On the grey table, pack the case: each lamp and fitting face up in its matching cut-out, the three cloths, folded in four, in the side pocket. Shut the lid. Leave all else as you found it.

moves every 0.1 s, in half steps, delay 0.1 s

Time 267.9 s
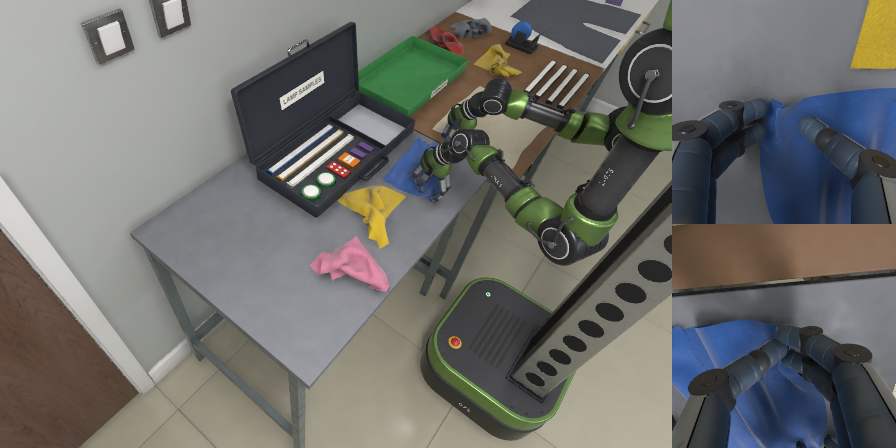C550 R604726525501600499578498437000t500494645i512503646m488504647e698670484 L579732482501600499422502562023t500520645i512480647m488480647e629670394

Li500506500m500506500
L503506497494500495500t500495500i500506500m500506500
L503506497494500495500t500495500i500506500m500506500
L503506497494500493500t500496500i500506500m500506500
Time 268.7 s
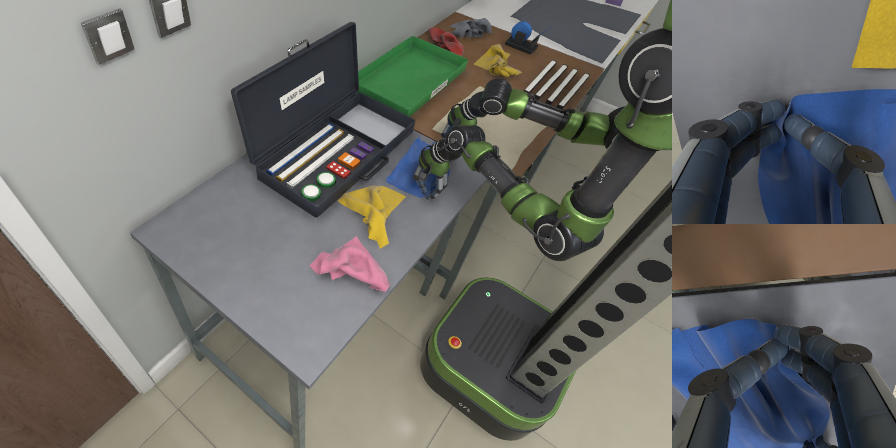C550 R604726526501600499578498437000t500494645i512503646m488504647e698670484 L579732482506600495422508562000t500509645i512493647m488492648e628670397

Lt500498500i500507499m500507499
Lt500498499i500503498m500504498
Lt500494497i500506497m500507497
Lt500489496i500509496m500510496
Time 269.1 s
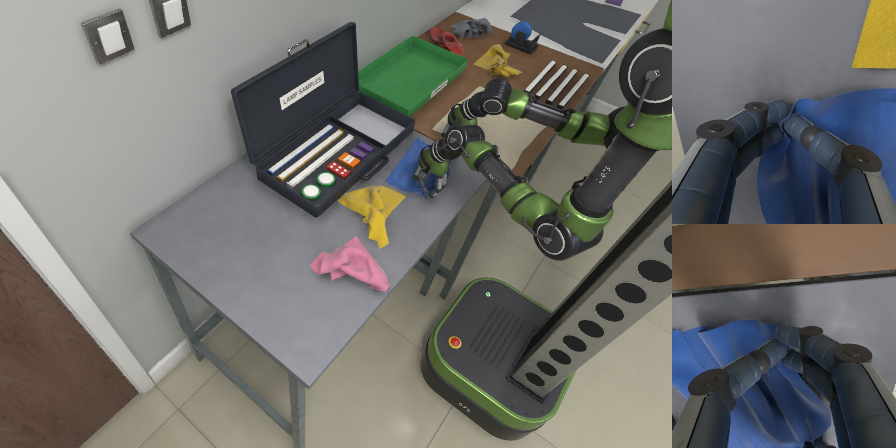C550 R604726525501600499578498437000t500494645i512503646m488504647e698670484 L579732482506600495422508562000t500508645i512496647m488495647e628670397

Lt500489495i500510496m500510496
hold
hold
hold
hold
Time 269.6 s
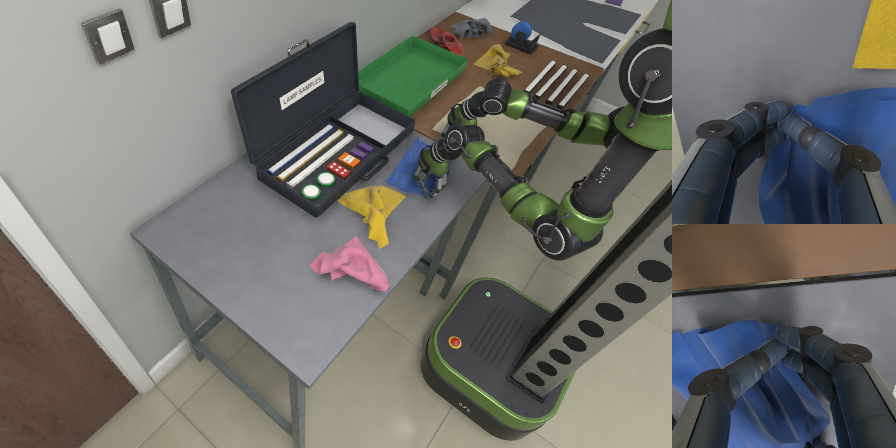C550 R604726525501600499578498437000t500494645i512503646m488504647e698670484 L579732482506600495422508562000t500507645i512496647m488495647e628670397

hold
hold
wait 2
R501496498 L501500496
R501494498 L501496496501500502500
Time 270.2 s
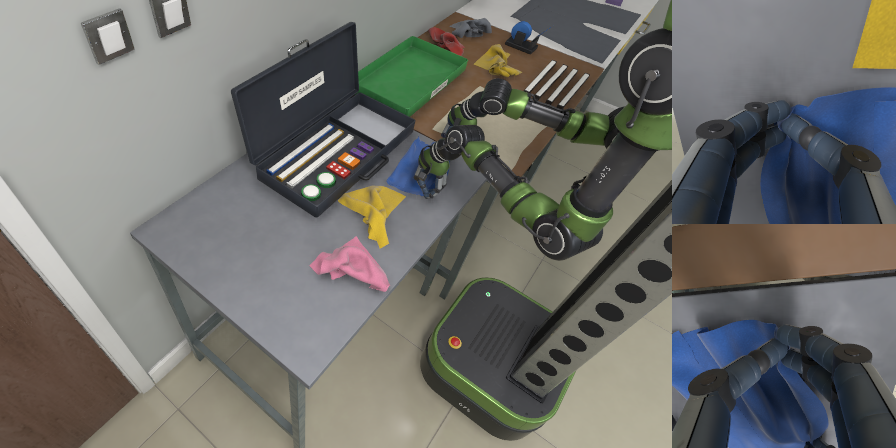C550 R604726525501600499578498437000t500494645i512503646m488504647e698670484 L579732482506600495422508562000t500507645i512496647m488495647e628670397

R501490498 L501486496
R504488499499500498500 L499476498503500503500
R505482496 L498466499504500505500
R505478496 L498458499504500505500
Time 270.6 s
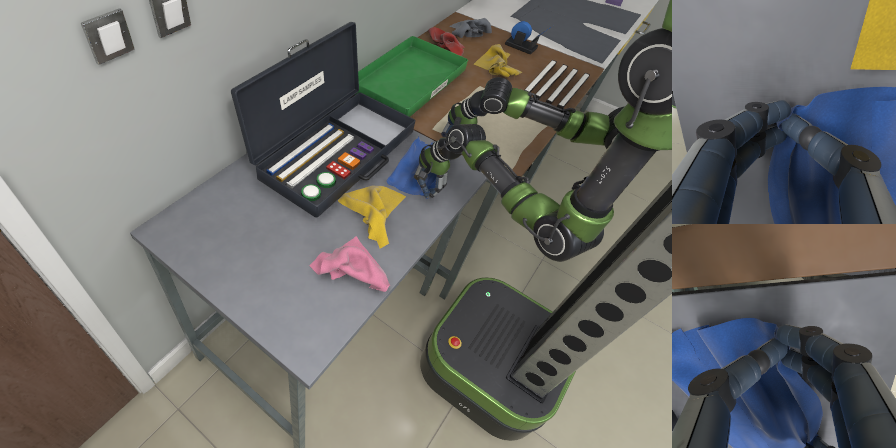C550 R604724525502600499578498437000t500494645i512503646m488504647e698670484 L579729482505600496422507562000t500507645i512497647m488496647e629670396

R507468494 L499450498503500503500
R510458493499498498500 L501442496503500503500
R514446490 L502434493
R518436489 L502426493
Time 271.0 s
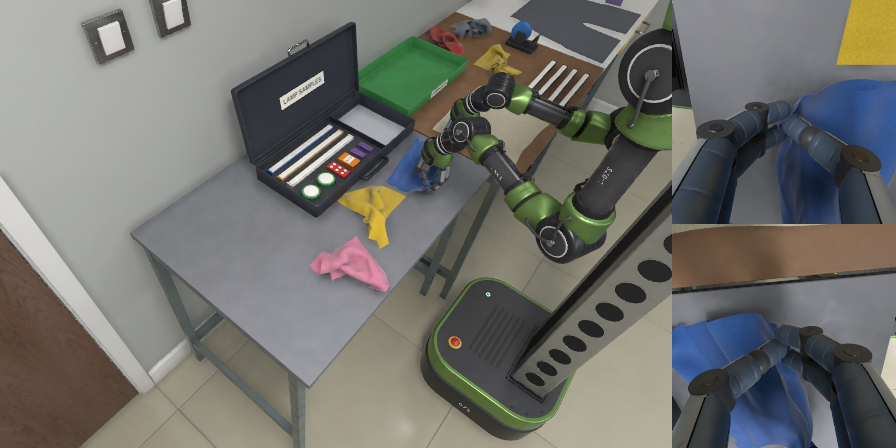C550 R605718524502600498578497438000t500494645i512503646m488504647e698670484 L578721482503600498422504562000t500507645i512497647m488496647e629670395

R519430486 L504422493
R519428486 L504420493
R521428486 L504420491
R520430484 L505422490
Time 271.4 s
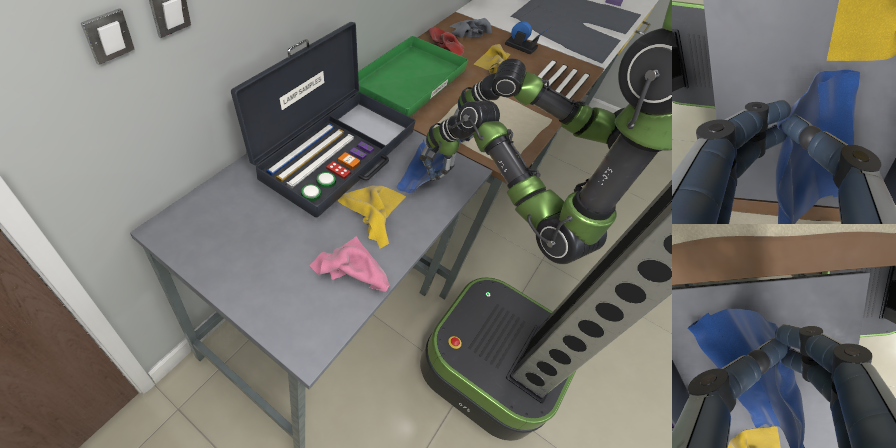C550 R608706522502600499578497438000t500494645i512503646m488504647e700670483 L579707480502600498422503562000t500507645i512497647m488496647e629670395

R522432483 L509428489
R522436481 L514432485
R524438481 L518438484
R525442480 L522440481
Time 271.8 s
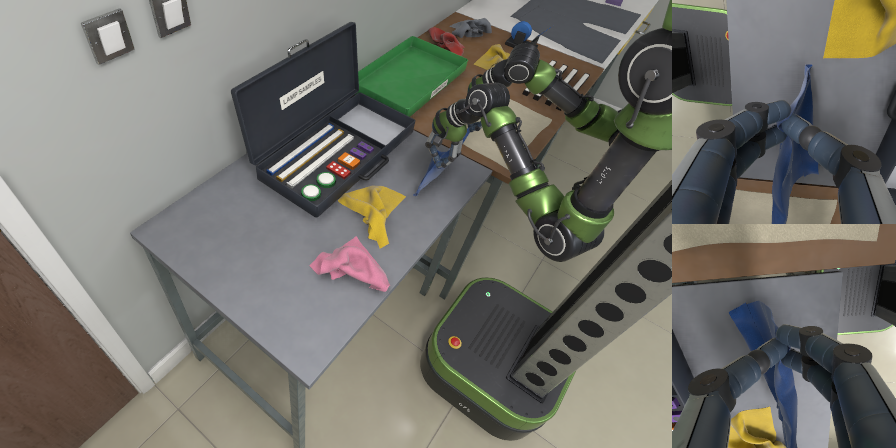C550 R612695520502600498578497438000t500494645i512503646m488504647e700670483 L580695478502600498422503562000t500507645i512497647m488496647e628670397

R527442479 L524442481
R525444480 L524444481
R525442480 L524444481
R525444480 L524444481
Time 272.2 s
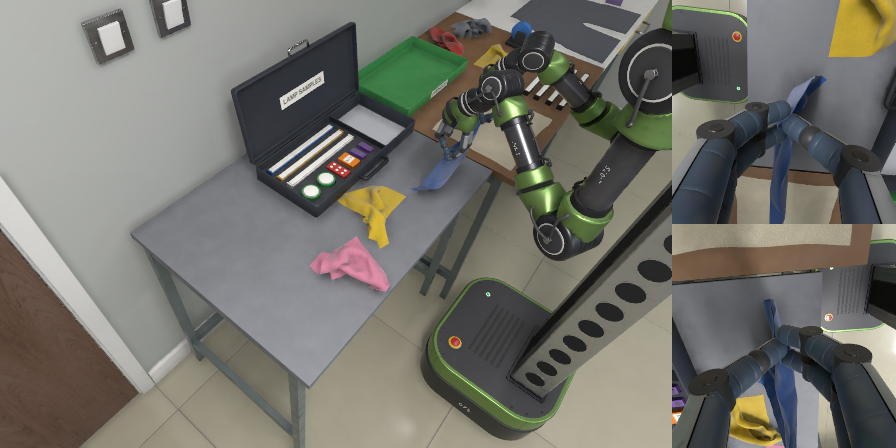C550 R616685516502600498578497438000t500494645i512503646m488504647e701670483 L584685475502600498422503562000t500507645i512497647m488496647e628670397

R525446480 L522446481
R524450481 L520450484
R518460484 L517460487
R514472490 L512472490
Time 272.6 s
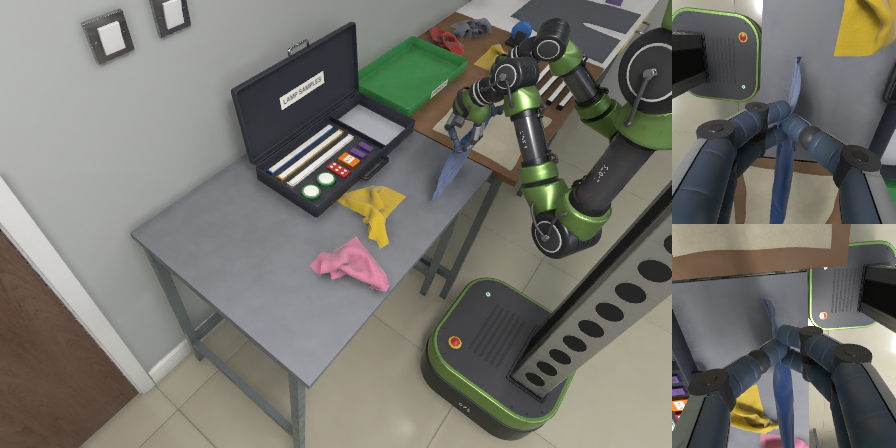C550 R620676513502600498578497438000t500494645i512503646m488504647e699670483 L587676472502600498422503562000t500507645i512497647m488496647e627670399

R508484493 L508484493
hold
hold
hold
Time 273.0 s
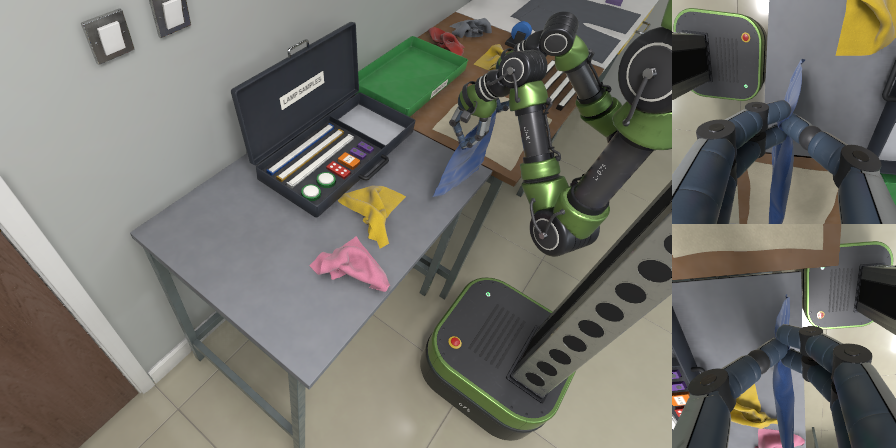C550 R621673512503600498578497438000t500494645i512503646m488504647e699670484 L589673472502600498422503562000t500507645i512497647m488496647e627670399

hold
hold
hold
hold
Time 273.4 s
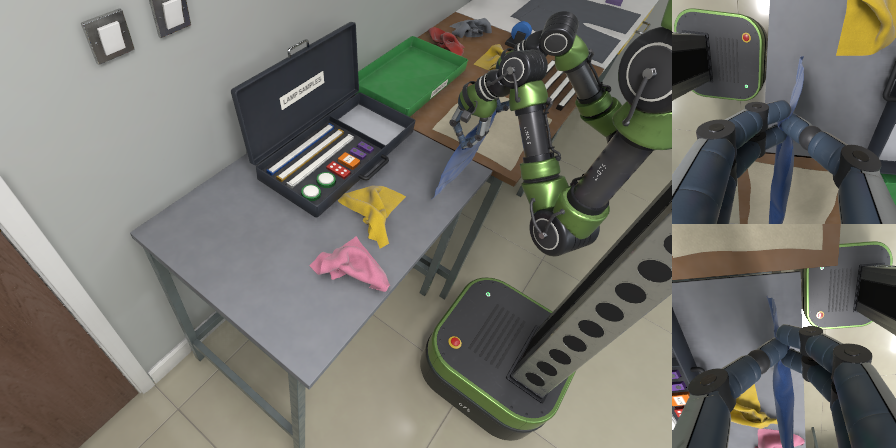C550 R621673512503600498578497438000t500494645i512503646m488504647e699670484 L589673472502600498422503562000t500507645i512497647m488496647e627670399

hold
hold
hold
hold
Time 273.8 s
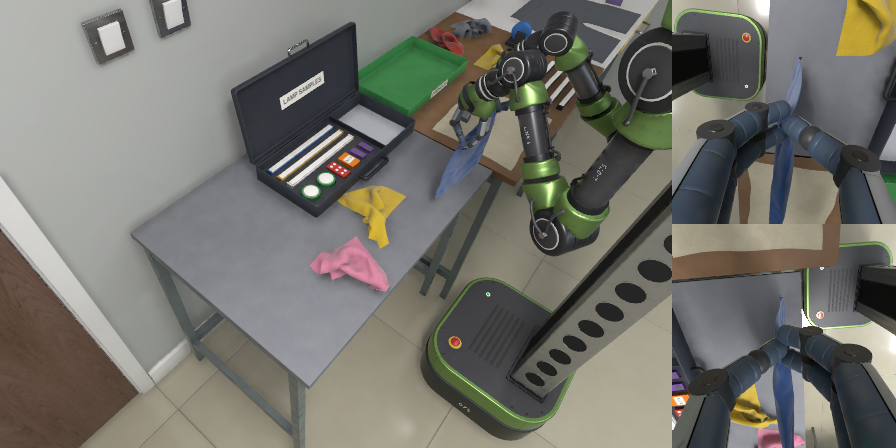C550 R621673512503600498578497438000t500494645i512503646m488504647e699670484 L589673472503600498422503562000t500507645i512497647m488496647e627670399

hold
hold
hold
hold
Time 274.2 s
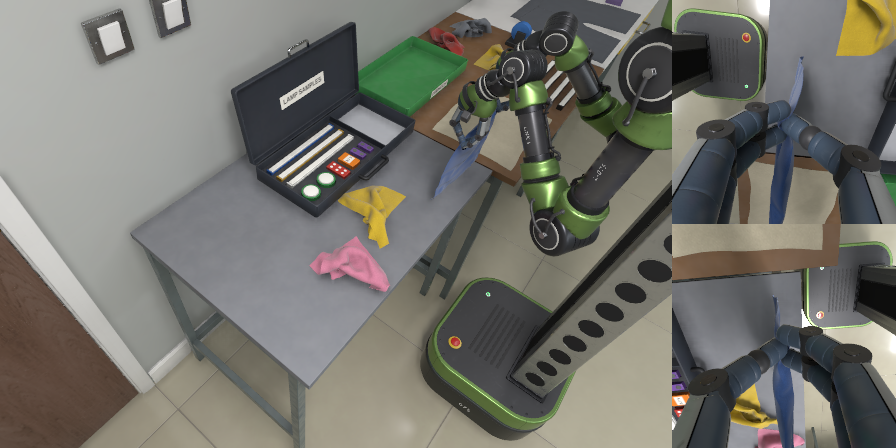C550 R621673512503600498578497438000t500494645i512503646m488504647e699670484 L589673472503600498422503562000t500507645i512497647m488496647e627670399

hold
hold
hold
hold
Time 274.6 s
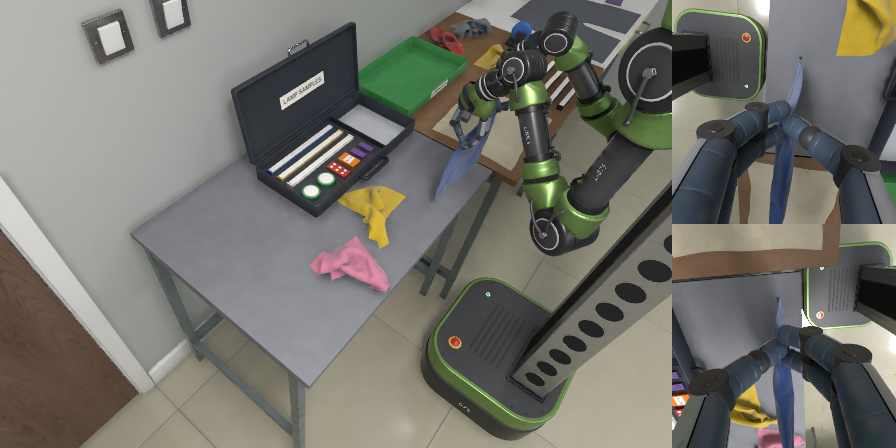C550 R621673512503600498578497438000t500494645i512503646m488504647e699670484 L589673472503600498422503562000t500507645i512497647m488496647e627670399

hold
hold
hold
hold
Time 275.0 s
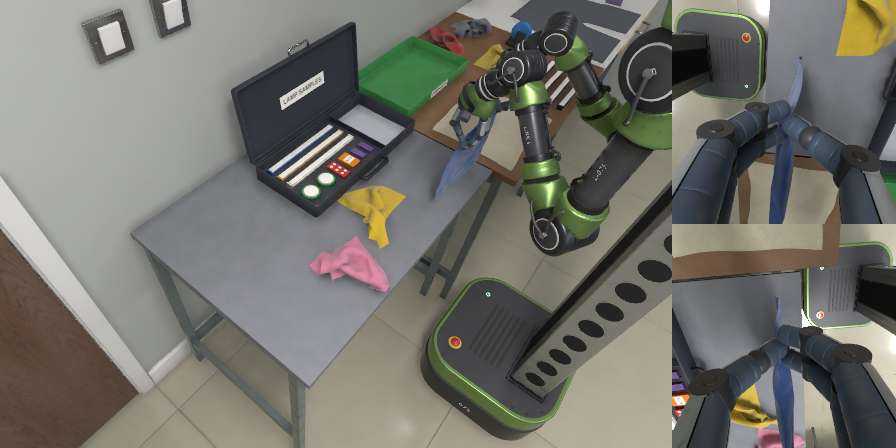C550 R621673512503600498578497438000t500494645i512503646m488504647e699670484 L589673472503600498422503562000t500507645i512497647m488496647e627670399

hold
R501502502 L500504500
R499508504 L499512502
R496516507 L495526506
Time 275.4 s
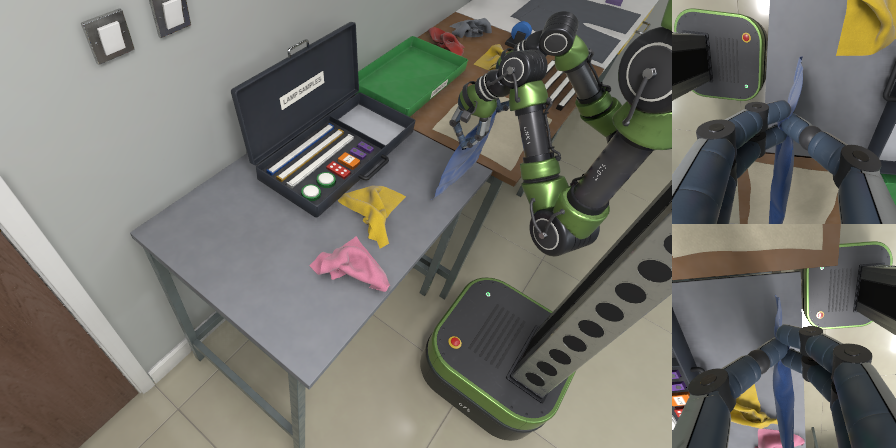C550 R621673512503600498578497438000t500494645i512503646m488504647e699670484 L589674472502600498422503562000t500507645i512497647m488496647e627670399

R495522510498500501500 L492536509
R490524515 L489540512
R486526517 L484538515
R478528519 L480534516
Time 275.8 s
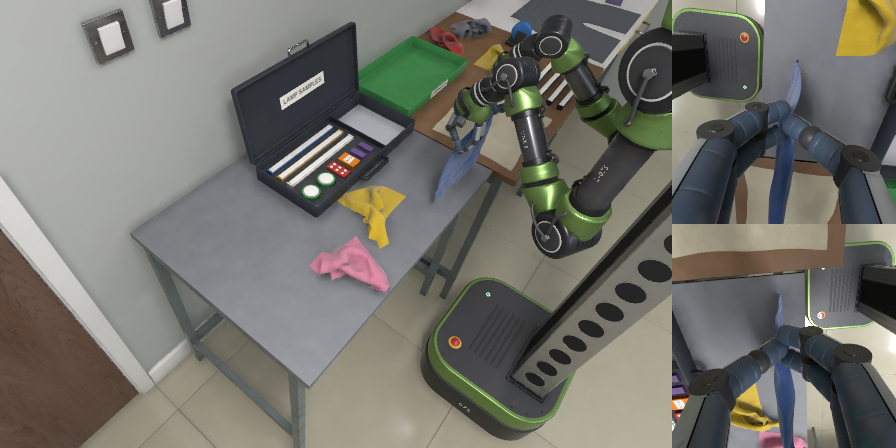C550 R620677515503600497578496438000t500494645i512503646m488504647e699670483 L587680473503600497422504562000t500507645i512497647m488496647e628670397

R476528519 L476530517
R473528522 L473530521
R473528522 L473528522
R471530523 L471530523
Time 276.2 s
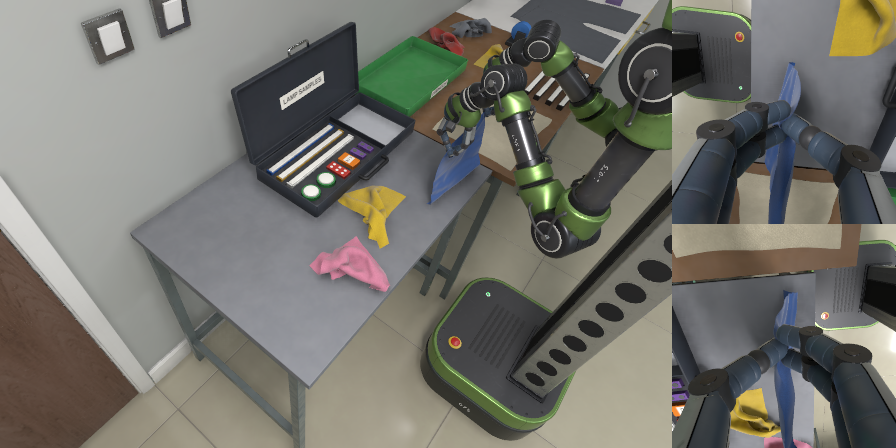C550 R615682518503600497578496438000t500494645i512503646m488504647e697670484 L582685477503600497422504562000t500507645i512497647m488496647e627670399

R471532523 L471532523
R471534523 L469536524
R469536524 L469536524
R469538524 L469536524
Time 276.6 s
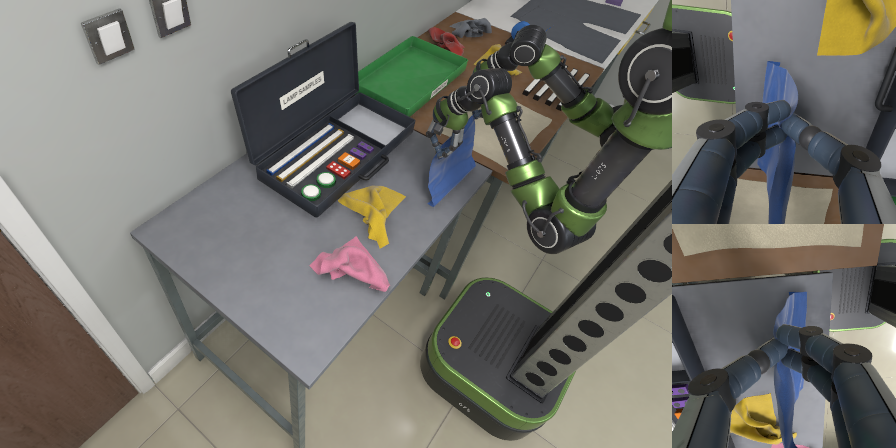C550 R610688523503600497578496438000t500494645i512503646m488504647e694670485 L577691481503600497422504562000t500507645i512497647m488496647e625670402

R469538524 L469538524
R469536524 L469536524
R469534524 L469536524
R471534523 L471534521
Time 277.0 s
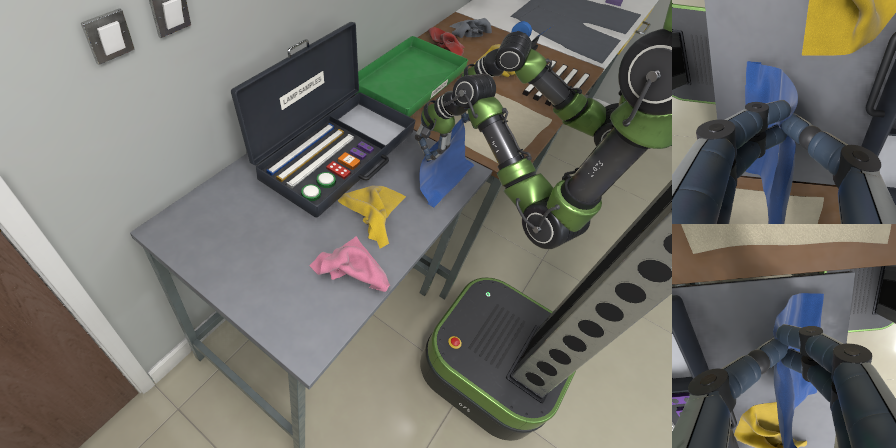C550 R604695527503600497578496438000t500494645i512503646m488504647e690670487 L571698486503600497422504562000t500507645i512497647m488496647e623670406

R473532521 L473532521
R475530520 L475530520
R476530519 L475530520
R475528520 L475530520
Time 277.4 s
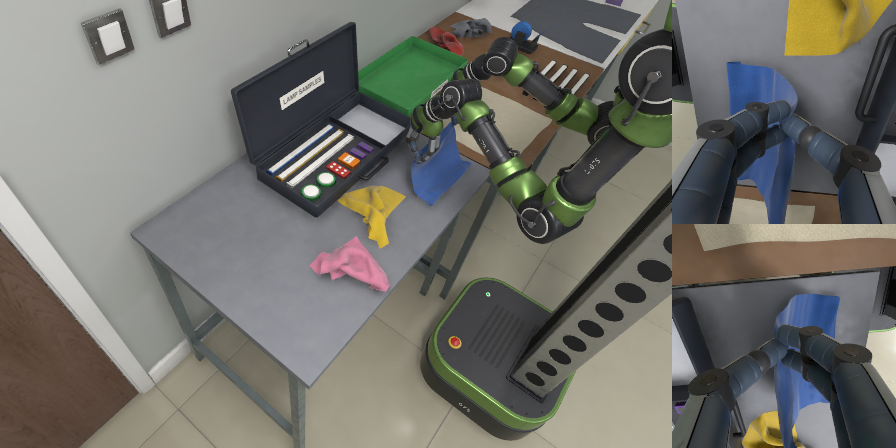C550 R599701531503600497578496438000t500494645i512503646m488504647e687669489 L566704490503600497422504562000t500507645i512497647m488496647e621669409

R475528520 L475528520
R475528520 L476528519
R476530519 L476528519
R476528517 L476528519
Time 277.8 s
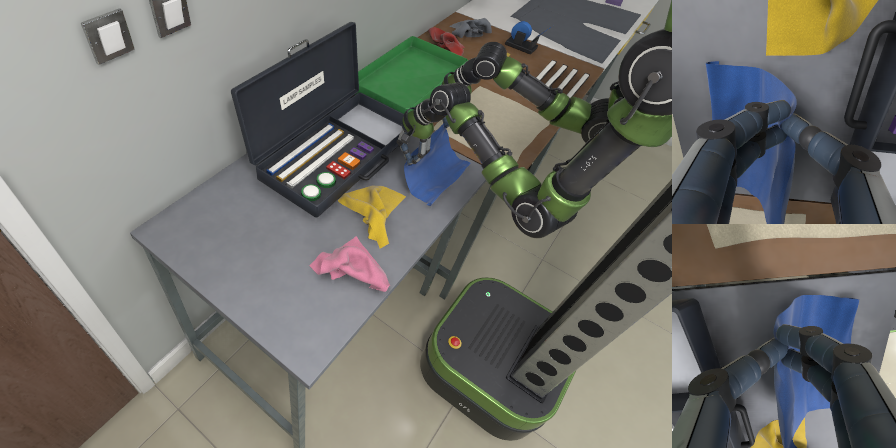C550 R595706535503600497578496438000t500494645i512503646m488504647e683669491 L562709493503600497422504562000t500507645i512497647m488496647e619669412

R480526516 L478526517
R483520513 L483520513
R488514510 L488514508
hold
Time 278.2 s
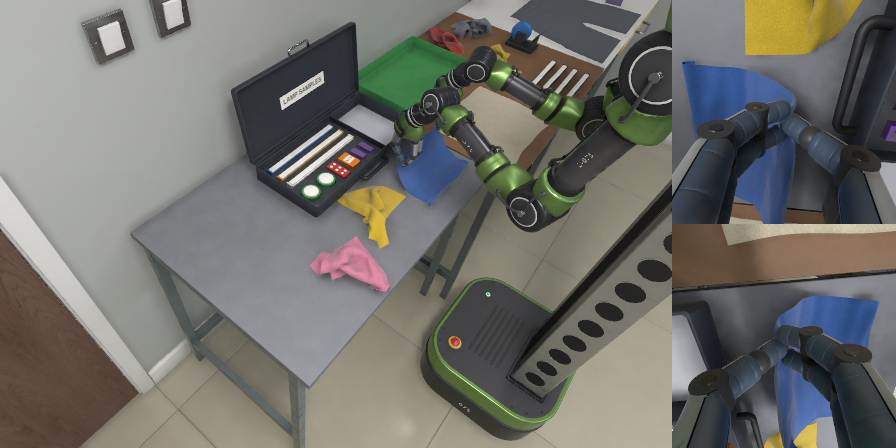C550 R591711538503600497578496438000t500494645i512503646m488504647e680668492 L558714497503600497422504562000t500507645i512497647m488496647e617668415

R498502501
hold
hold
hold
hold
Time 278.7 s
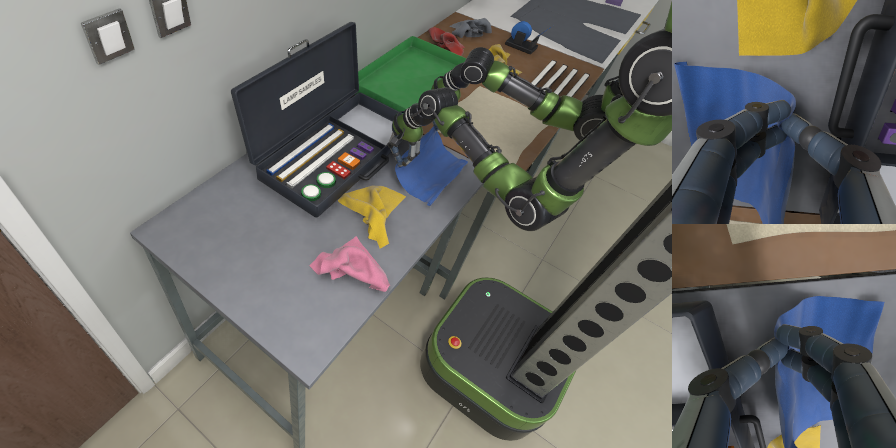C550 R590711538503600497578496438000t500494645i512503646m488504647e680668492 L557714497503600498422503562000t500507645i512497647m488496647e617668415

R498498501 L499500502
R495498504500502500500 L495498506
R488498510 L488498510
R483498513 L483498513
R478498517 L478500517
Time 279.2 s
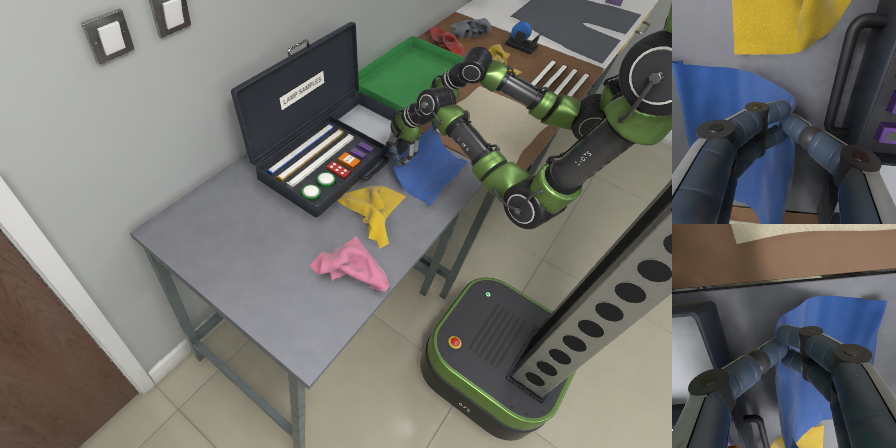C550 R588711540503600497578496437000t500494645i512503646m488504647e678668493 L556714498503600498422503562000t500507645i512497647m488496647e615668417

R478498517 L476500519
R476498519502500501500 L476498519
R480498516 L478498517
R483498513 L483498513
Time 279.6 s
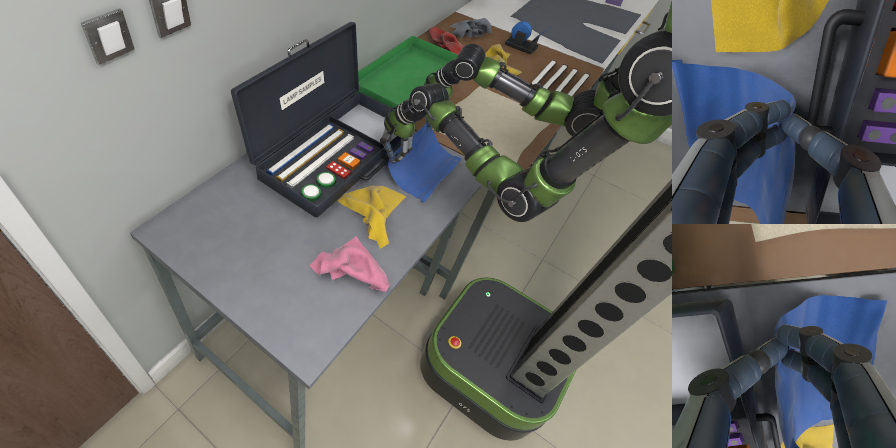C550 R584711543503600498578497437000t500494645i512503646m488504647e674666495 L551714502503600498422504562000t500507645i512497647m488496647e612666421

R488498510 L488498508
hold
L498498501502500499500
hold
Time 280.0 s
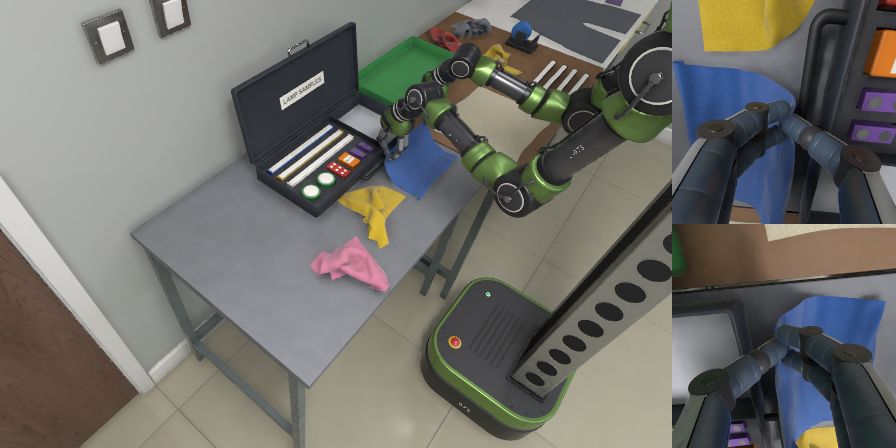C550 R583711544502600498578497437000t500494645i512503646m488504647e672666496 L550714503503600498422504562000t500507645i512497647m488496647e611666422

hold
hold
hold
R507492494 L507492496
R514484490 L514482490
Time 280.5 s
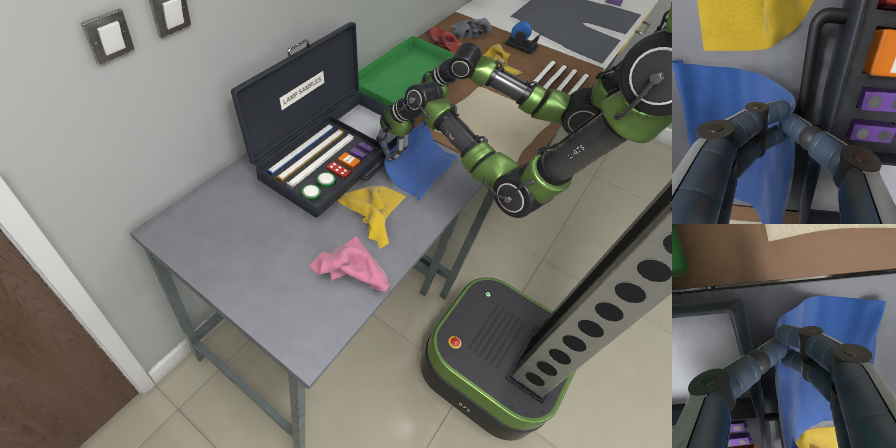C550 R583711544502600498578497437000t500494645i512503646m488504647e672666496 L550714503503600498422503562000t500507645i512497647m488496647e611666422

R524470481 L524468481
R534458473 L533458471
R540450467499500498500 L540448467
R544446464 L546444464498500501500
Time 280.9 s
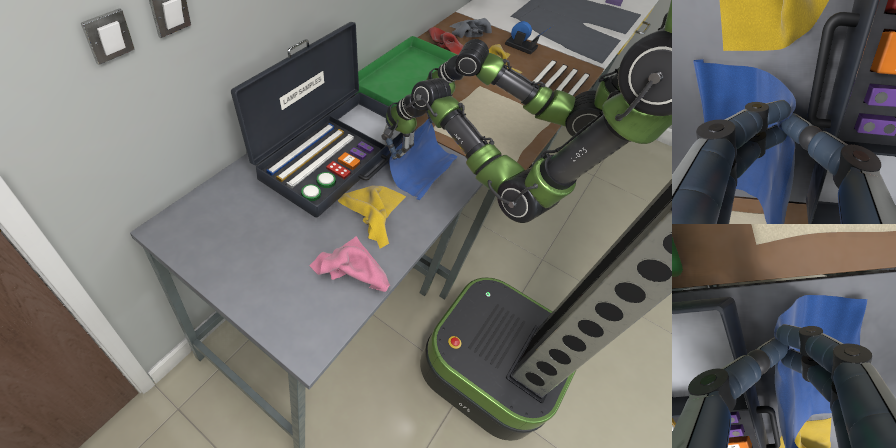C550 R587705541502600498578497437000t500494645i512503646m488504647e676667494 L555708499503600499422503562000t500507645i512497647m488496647e614667418

R545446462 L548442463
R547444461 L548442463
R548444463 L546440464
R548444463 L547442461
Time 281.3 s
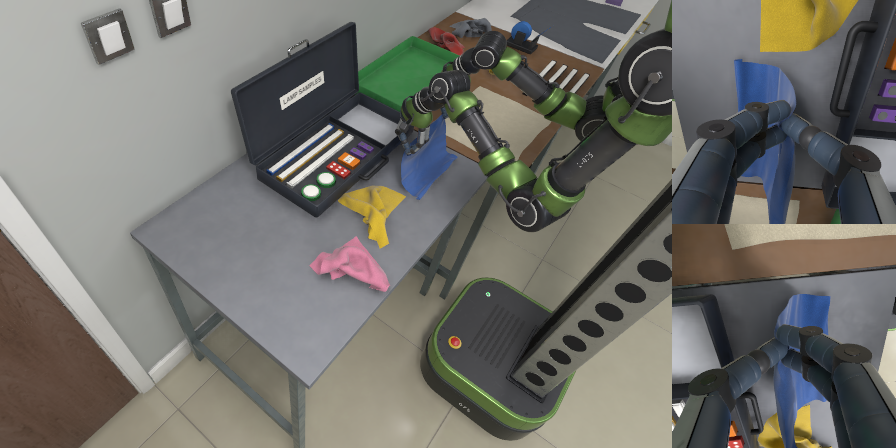C550 R595695534503600498578497437000t500494645i512503646m488504647e682669491 L563698493502600498422503562000t500507645i512497647m488496647e618669413

R548444463 L547442461
R549444461 L549444461
R549444461 L549444461
R549446461 L549446461
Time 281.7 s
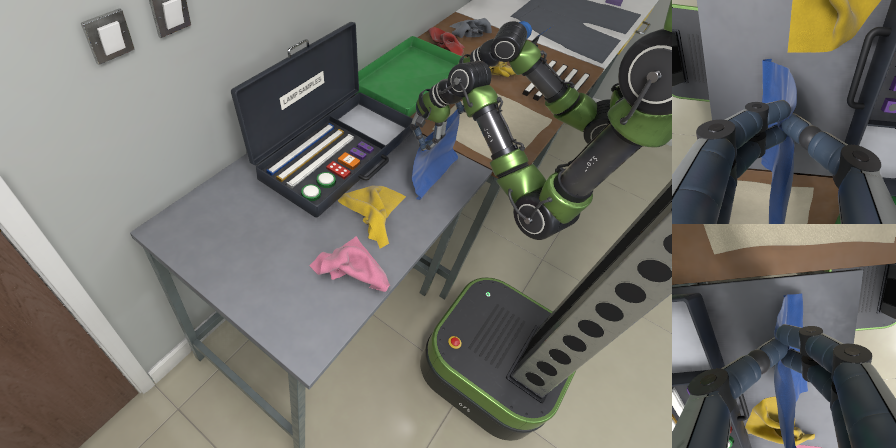C550 R603686528503600498578497437000t500494645i512503646m488504647e687669488 L571688486502600498422503562000t500507645i512497647m488496647e621669409

R549454461 L549454461
R549464461 L551464460
R551478460 L553480460
R553490460 L553490460
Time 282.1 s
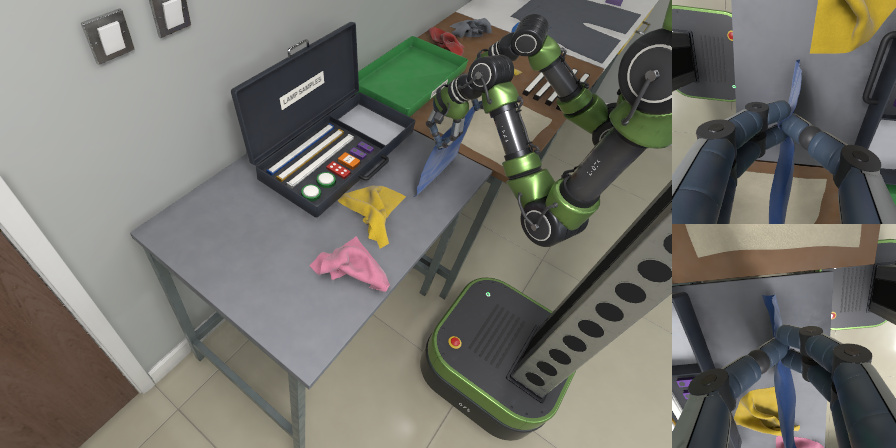C550 R612679521503600498578497437000t500494645i512503646m488504647e692670486 L579681480502600498422503562000t500507645i512497647m488496647e625670404

R554498457 L552498458
R552502458 L552502458
R552504458 L552504458
R553506460 L553506460
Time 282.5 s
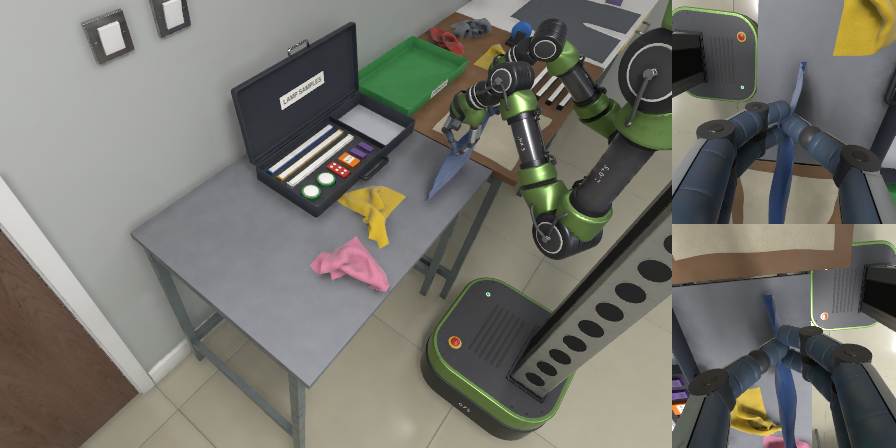C550 R621679514503600498578497437000t500494645i512503646m488504647e702670483 L588681473502600498422503562000t500507645i512497647m488496647e629670395

R549508463 L549508461
R546510464 L546512464
R540516467 L540516467
R535520471 L536520473
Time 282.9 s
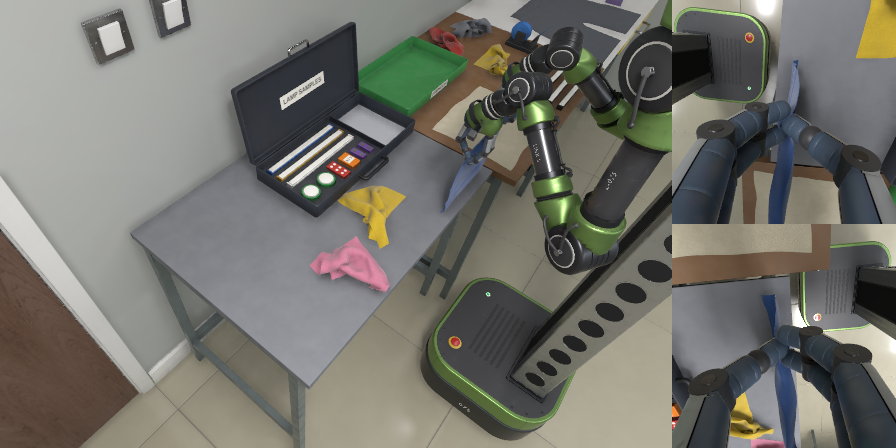C550 R629681507503600498578497437000t500494645i512503646m488504647e713669480 L596683466502600498422503562000t500507645i512497647m488496647e632669385

R531524476 L531524476
R529526477498498499500 L527526478
R524530481 L524530481
R520532484 L520532484
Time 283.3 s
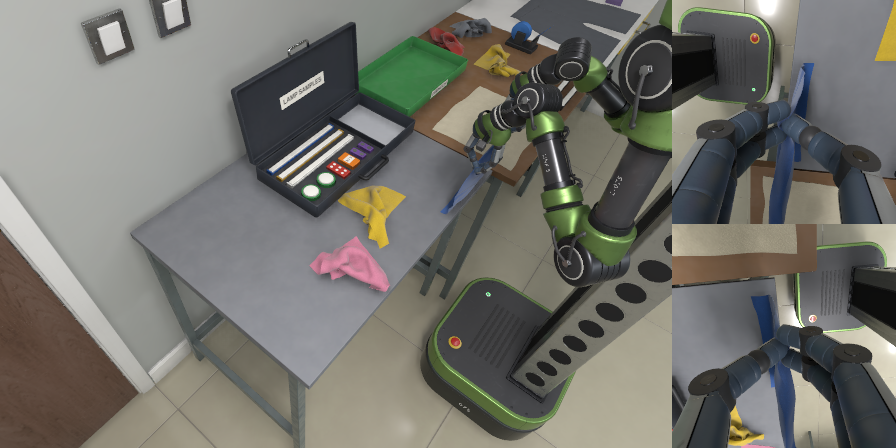C550 R634686504503600497578496438000t500494645i512503646m488504647e722667479 L601688462503600498422503562000t500507645i512497647m488496647e633667377

R514534490 L514534490
R508534493 L507534494
R503528497 L503530497
R502522499501500502500 L502522499
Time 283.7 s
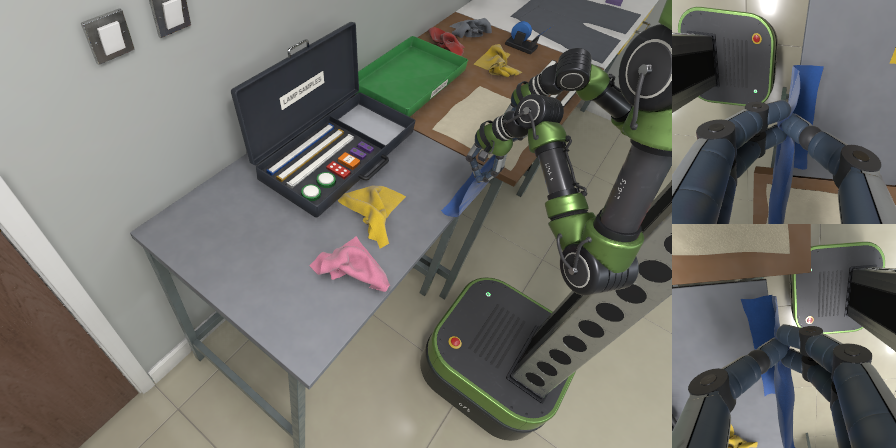C550 R635691502504600497578495438000t500494645i512503646m488504647e727665479 L603694461503600497422504562000t500507645i512497647m488496647e633666373

R500512500
hold
hold
hold
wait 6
